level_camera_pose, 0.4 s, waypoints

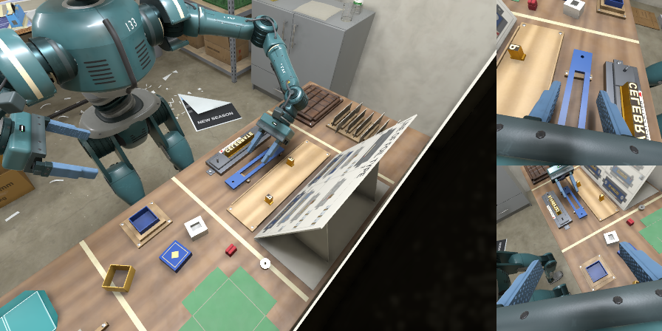R -326 394 370, 65 68 34, 46 0 -89, 110. L 31 622 575, -57 61 -55, -70 0 72, 53. Base. Camera 1534, 0 76 65, 100 0 0
R419599342565568534546500411110 L508655394443561445430500572053 B500500500

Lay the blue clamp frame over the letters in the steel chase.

L508664394443561444430499571053
